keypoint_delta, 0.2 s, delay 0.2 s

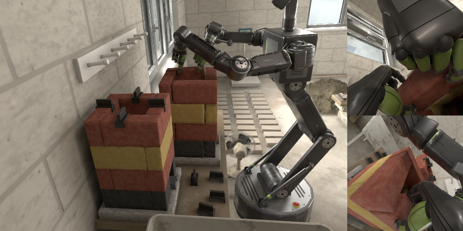R 106 383 1306, -45 89 7, -18 -2 -98, 32, tips 16 15 125, 15 79 125, 6 45 63, -10 43 56, -22 42 51. L 4 384 1323, -27 96 4, -15 0 -99, 33, tips 17 -13 124, 18 -77 126, 6 -45 63, -10 -43 56, -22 -42 51. Base. Camera 813, -3 44 90, 100 7 0

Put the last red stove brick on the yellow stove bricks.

R505507500496500484501500514t506531492i503469492m500499501r500499500l500500500 L503506498503499513498500484t499470493i502533490m500501500r500500500l501501500 B500500500
